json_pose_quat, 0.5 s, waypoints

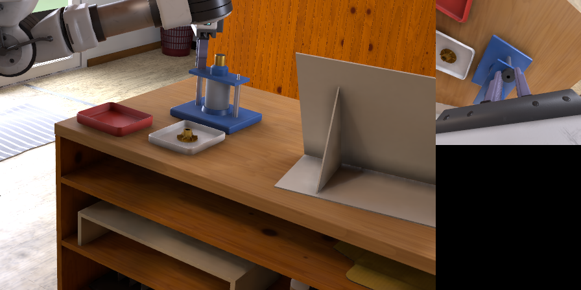R 726 194 132, -1 0 -100, 33 95 0, 24. Base. Camera -37 -1320 608, 44 81 -38, 89 -45 7
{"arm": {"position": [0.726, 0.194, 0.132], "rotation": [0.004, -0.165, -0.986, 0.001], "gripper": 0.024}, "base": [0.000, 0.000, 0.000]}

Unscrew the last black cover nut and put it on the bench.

{"arm": {"position": [0.726, 0.195, 0.133], "rotation": [0.003, 0.418, -0.908, -0.002], "gripper": 0.014}}
